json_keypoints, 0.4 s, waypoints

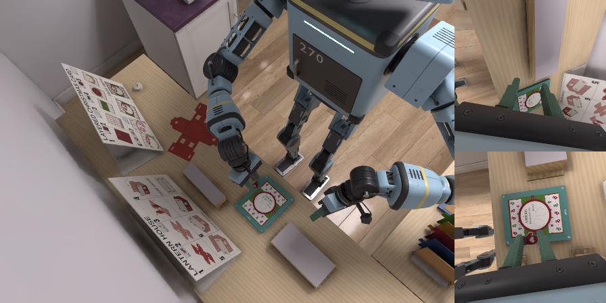R 459 61 886, -5 43 -90, 99 11 0, 27. L 395 288 922, 50 -16 -85, 81 -26 53, 40. Camera 705 331 1974, -22 -36 -91, -73 68 -10
{"right": {"points": [465.3, 9.6, 994.7, 436.2, 58.1, 886.4, 482.5, 63.1, 886.2]}, "left": {"points": [335.0, 307.1, 1024.3, 419.5, 280.4, 937.9, 370.9, 296.2, 906.4]}}

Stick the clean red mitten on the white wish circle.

{"right": {"points": [493.7, 67.4, 967.1, 462.8, 113.9, 858.6, 506.2, 121.9, 858.7]}, "left": {"points": [334.9, 307.3, 1024.3, 419.4, 280.5, 938.0, 370.9, 296.2, 906.4]}}
